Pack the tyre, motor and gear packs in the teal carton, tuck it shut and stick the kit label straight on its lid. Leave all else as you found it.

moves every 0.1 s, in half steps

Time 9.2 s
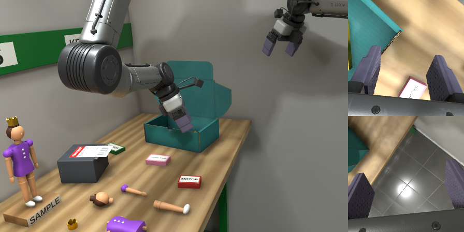C519 R589538521472589536591512540094e650503438 L505586476543590500499501400062e456523406

L504502378499518498500e478440426
L502506379500518500500e477438432
L502506379500518500500e482436435
L502504382499516498500e485434441
L501502392499514498500e488438448
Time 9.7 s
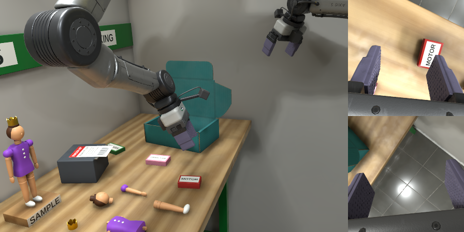C519 R589538521472589536591512540094e650503438 L506587445543590493484500401062e451507388

L501502406500510500500e493448459
L503514436500506500500e499472477
L506522465
L505518490500502500500
hold
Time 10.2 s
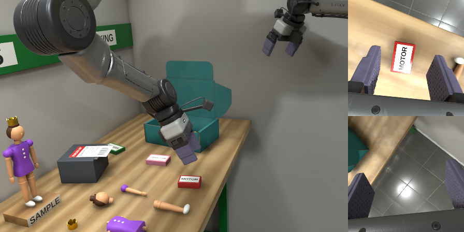C519 R589538521472589537591512540094e650503438 L507590433543590492479501402062e451500382

L500502500
hold
L500504500500500500496
L498520501
L497540499
L496560501
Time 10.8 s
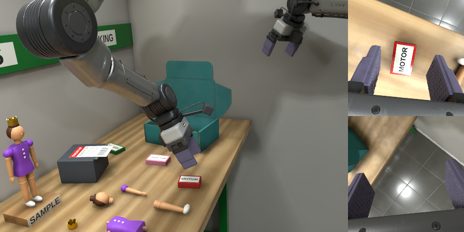C519 R589539521472589537591512540094e650503438 L507595433543590491479501402058e451503384

L496574501500500500496
L498568501
L500552500500500500496
L499526498
L497510499498500501496
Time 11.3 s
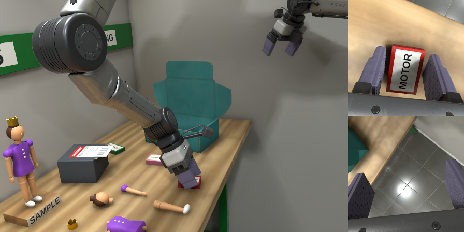C519 R589538521472589537591512540094e650503438 L506609433543590491479500402050e453510390

hold
L501500502500500500496
hold
L500498500500500500496
hold
